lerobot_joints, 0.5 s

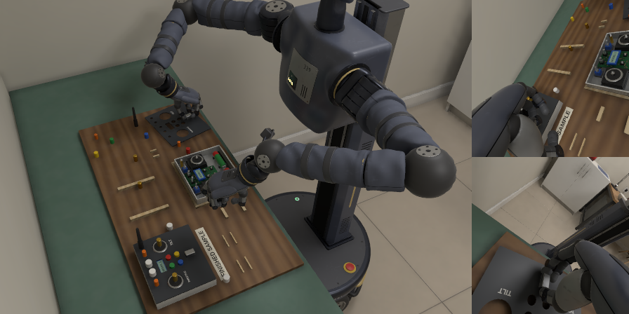R joints 79 56 -94 107 109 -102 -127, 363 -274 35, 0 0 -100, -100 0 0, 14, tips 13 31 124, 25 63 126, 6 58 124, -9 40 61, -20 39 55. L joints 131 66 -137 128 79 -40 29, 455 215 138, 0 0 -100, -81 59 0, 15, tips 17 -25 106, 17 -68 108, 6 -44 74, -10 -40 66, -21 -39 60. Torso joints 631. Base. Camera 764 894 1018, -32 -64 -69, -90 44 1
{"right_j1.pos": 78.9, "right_j2.pos": 56.0, "right_j3.pos": -94.2, "right_j4.pos": 107.1, "right_j5.pos": 109.3, "right_j6.pos": -102.3, "right_j7.pos": -127.4, "right_grip.pos": 15, "right_thumb_x.pos": 13.2, "right_thumb_y.pos": 31.2, "right_thumb_z.pos": 124.2, "right_index_x.pos": 24.6, "right_index_y.pos": 63.2, "right_index_z.pos": 126.2, "right_middle_x.pos": 6.5, "right_middle_y.pos": 58.2, "right_middle_z.pos": 123.8, "right_ring_x.pos": -9.5, "right_ring_y.pos": 39.9, "right_ring_z.pos": 60.8, "right_little_x.pos": -20.5, "right_little_y.pos": 39.3, "right_little_z.pos": 54.8, "left_j1.pos": 131.2, "left_j2.pos": 65.8, "left_j3.pos": -137.1, "left_j4.pos": 128.5, "left_j5.pos": 79.3, "left_j6.pos": -39.7, "left_j7.pos": 29.2, "left_grip.pos": 16, "left_thumb_x.pos": 16.9, "left_thumb_y.pos": -25.4, "left_thumb_z.pos": 106.3, "left_index_x.pos": 17.1, "left_index_y.pos": -68.0, "left_index_z.pos": 107.7, "left_middle_x.pos": 6.3, "left_middle_y.pos": -43.6, "left_middle_z.pos": 73.9, "left_ring_x.pos": -9.7, "left_ring_y.pos": -39.9, "left_ring_z.pos": 65.8, "left_little_x.pos": -21.2, "left_little_y.pos": -38.8, "left_little_z.pos": 59.7, "t1.pos": 631.1, "forward.pos": 0.0, "left.pos": 0.0, "turn_left.pos": 0.0}

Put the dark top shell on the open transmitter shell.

{"right_j1.pos": 81.8, "right_j2.pos": 56.3, "right_j3.pos": -93.9, "right_j4.pos": 108.4, "right_j5.pos": 111.9, "right_j6.pos": -103.9, "right_j7.pos": -125.9, "right_grip.pos": 0, "right_thumb_x.pos": 19.3, "right_thumb_y.pos": 50.2, "right_thumb_z.pos": 118.0, "right_index_x.pos": 21.6, "right_index_y.pos": 48.3, "right_index_z.pos": 121.2, "right_middle_x.pos": 6.4, "right_middle_y.pos": 55.9, "right_middle_z.pos": 122.5, "right_ring_x.pos": -9.4, "right_ring_y.pos": 40.8, "right_ring_z.pos": 56.9, "right_little_x.pos": -20.8, "right_little_y.pos": 40.4, "right_little_z.pos": 51.4, "left_j1.pos": 131.2, "left_j2.pos": 65.9, "left_j3.pos": -137.2, "left_j4.pos": 128.5, "left_j5.pos": 79.2, "left_j6.pos": -39.7, "left_j7.pos": 29.2, "left_grip.pos": 16, "left_thumb_x.pos": 17.0, "left_thumb_y.pos": -25.4, "left_thumb_z.pos": 106.3, "left_index_x.pos": 17.3, "left_index_y.pos": -67.1, "left_index_z.pos": 107.6, "left_middle_x.pos": 6.3, "left_middle_y.pos": -43.8, "left_middle_z.pos": 73.7, "left_ring_x.pos": -9.8, "left_ring_y.pos": -39.9, "left_ring_z.pos": 65.7, "left_little_x.pos": -20.9, "left_little_y.pos": -38.7, "left_little_z.pos": 59.8, "t1.pos": 631.3, "forward.pos": 0.0, "left.pos": 0.0, "turn_left.pos": 0.0}
